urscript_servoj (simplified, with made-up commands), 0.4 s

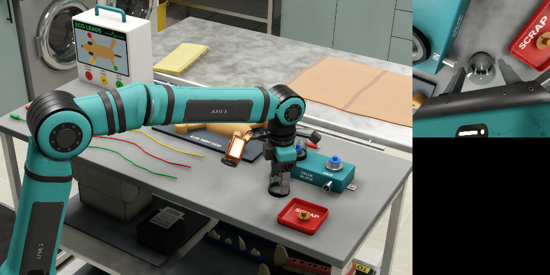R joints 26 11 91 0 77 -167, 699 -307 33, 0 0 -100, -62 -78 0, 74. Camera -486 -1064 988, 66 56 -51, 64 -77 -1
servoj([0.4487, 0.1952, 1.5931, -0.0005, 1.3506, -2.9155])
rq_move(84)

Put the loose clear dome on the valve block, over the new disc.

servoj([0.4490, 0.1948, 1.5932, 0.0000, 1.3522, -2.9160])
rq_move(154)
